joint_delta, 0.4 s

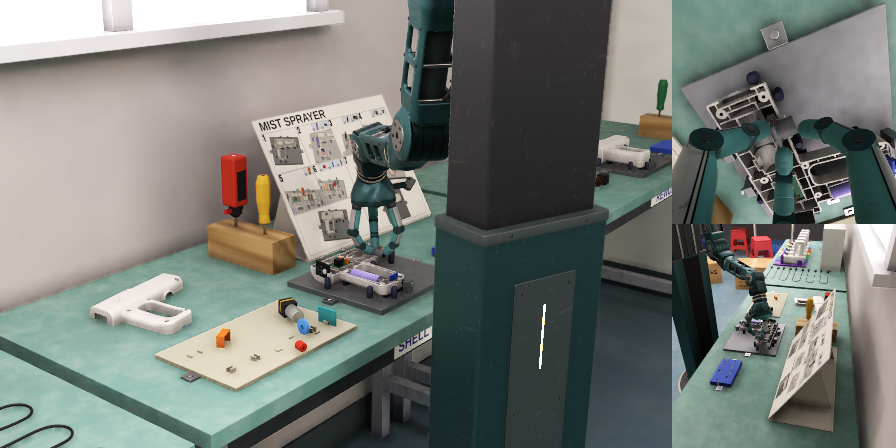R joints 15 5 77 -17 -48 -157, 434 -123 55, -7 -3 -100, -86 52 5, 28, tips 0 -25 152, 22 13 152, -14 8 149. Torso joints 820. Base. Camera -1048 878 674, 81 -50 -30, -52 -85 0

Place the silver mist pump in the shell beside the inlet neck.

R500497520504484494502t500500500i500500500m497502501 B500500500
